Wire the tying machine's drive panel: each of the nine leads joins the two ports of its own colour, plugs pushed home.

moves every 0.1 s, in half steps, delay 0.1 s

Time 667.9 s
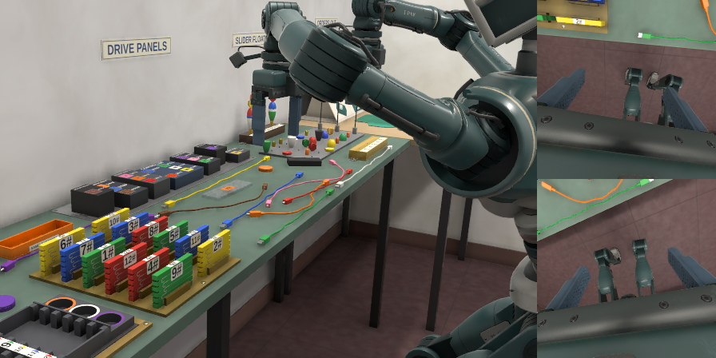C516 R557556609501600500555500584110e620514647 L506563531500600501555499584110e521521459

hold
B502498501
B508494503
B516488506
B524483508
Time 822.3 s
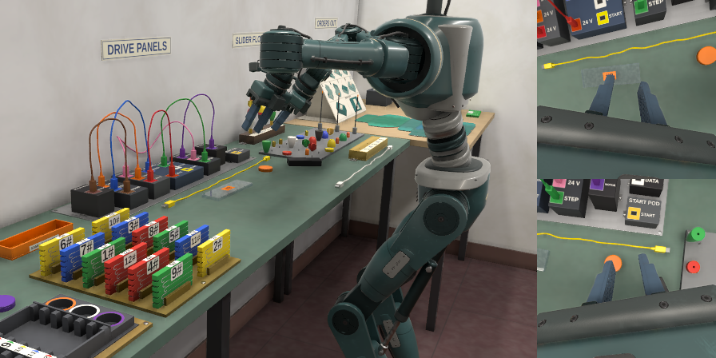C516 R510591701447583517508485599034e565527757 L493583648457590511572527564034e507525567

R582508556508464474500e571478561 L593522518456532483500
R580508557509464473500 L594520519456532483500
R580508557509464473500 L594520519456532483500
R583510558509464473500 L594522519456532483500
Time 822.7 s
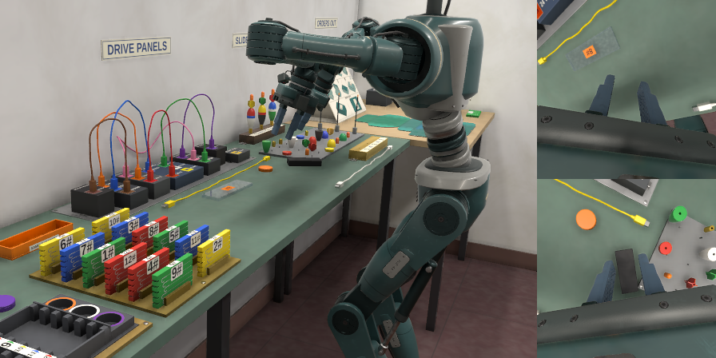C516 R528593713461592510478480596034e581522770 L513587653468594490588533534034e500522589

R581506559509464473500 L594520519456534483500e500504633
R583508558509464473500 L594520519456534483500e518490644
R583508558509464473500 L594522519456534483500e532482645
R582508560509464473500 L594522519457532485500e546494642
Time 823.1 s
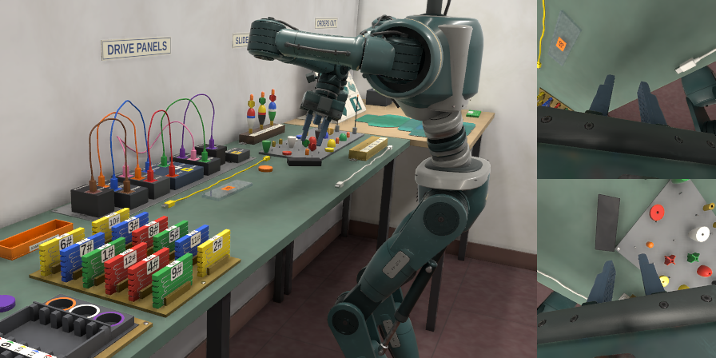C516 R546595726477597507450482584034e598520779 L534592657474590466596528499034e500522618

R580508561509464473500 L591524518459532484500e556504631
R580508559511462472500 L576534515462530485500e560520611
R576506557510462471500 L557546513465526488500e556538589
R565506547509464472500 L537560509472522489500e544552563
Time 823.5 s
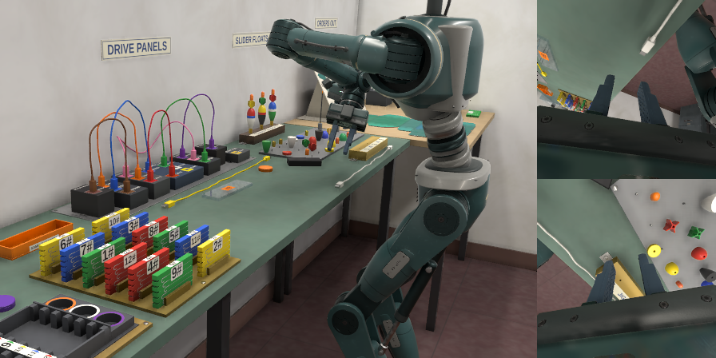C516 R564596739495599510425489566034e616520783 L551599660473579445595512471034e511523647

R550504536508466476500 L522564505478518491500e536556543
R534502519507474481500 L512552501486512494500e521552521
R518500509506484488500 L507532501492508497500e510542506
R506500504504492494500 L503516501
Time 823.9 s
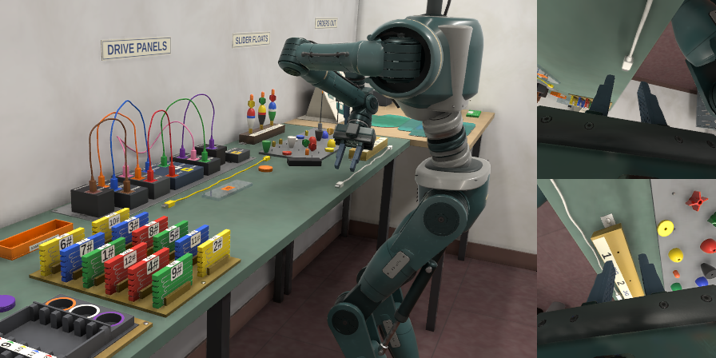C516 R574597745508599515412500548034e624521784 L556611661470572437591501459034e520535657

hold
hold
hold
L495504494499500498489
L489512487499498498500
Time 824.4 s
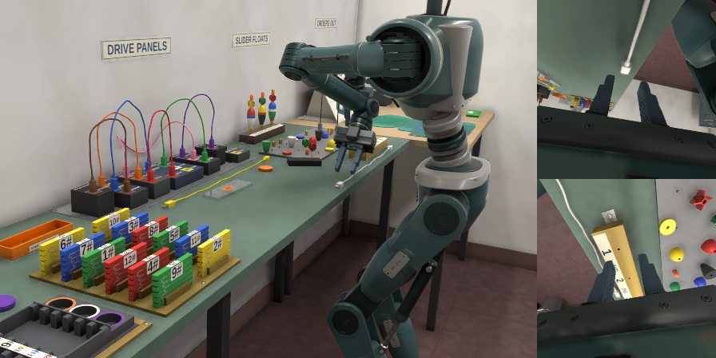C516 R574597745509598516411501545034e623520784 L556612661470571437591501458034e520538657

L487522482499498498500
L486528480
L490528483
L493524490
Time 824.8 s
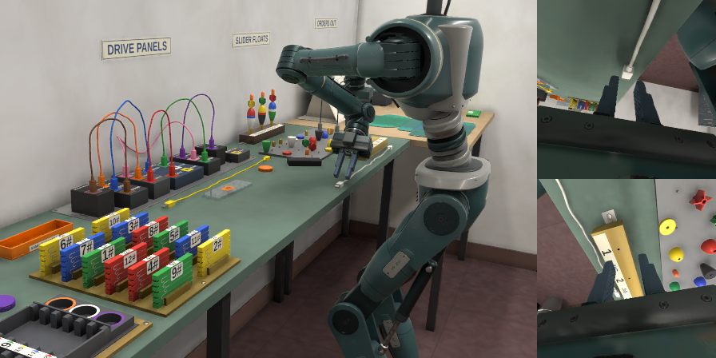C516 R574597745509598516411501546034e623520784 L554616658471571436591500458023e518540655

L497518495
L499512498
hold
L500502500500500500477
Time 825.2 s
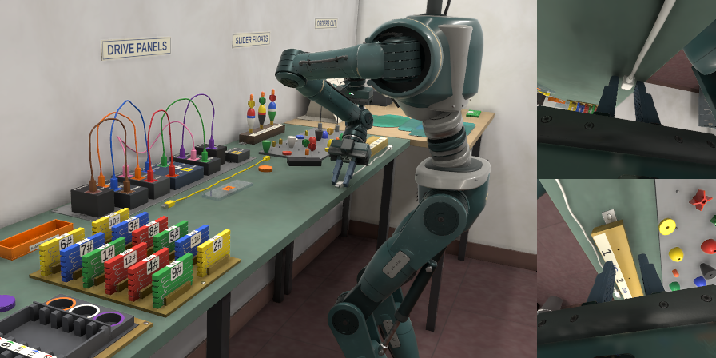C516 R574597745509598516411501546034e623520784 L553620656471571436591500459023e518542654

hold
hold
hold
hold
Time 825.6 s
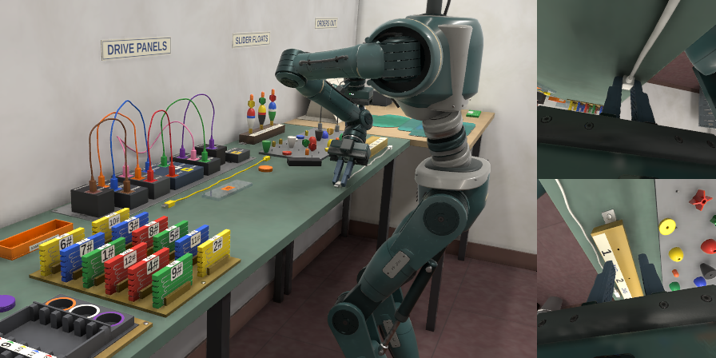C516 R574597745509598516411501546034e623520784 L552620656471571436591500459013e518542654

hold
R501502497 L501498497
R500502496502500499500 L497494495503500496500
R500504491504500498500 L490488489509500496500
R502506486505500497500 L483486484514498493500
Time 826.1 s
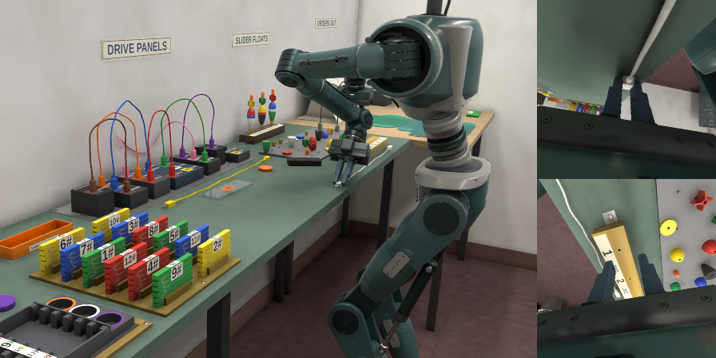C516 R574597745509598517411501546034e622520784 L552620656471572437591499458013e517542653

R502508481507500497500 L475486476522498490500
R502510477509500496500 L468488471525500488500
R502512472511500495500 L468488471525500488500
R504514467513500494500 L468486471525500488500
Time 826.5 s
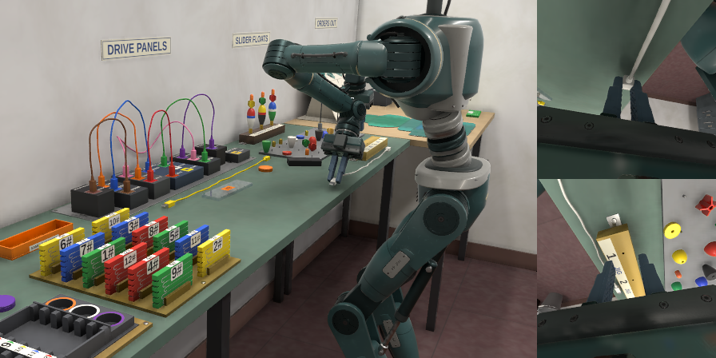C516 R575599741512597522411500546034e613520783 L547617651477582448591500459013e508535641

R504514467513500494500 L468486471527500487500
R504514467512500492500e420500472 L470488470527500487500
R502514468512500492500 L470486470525498488500
R504516467514500493500 L469486468525498488500
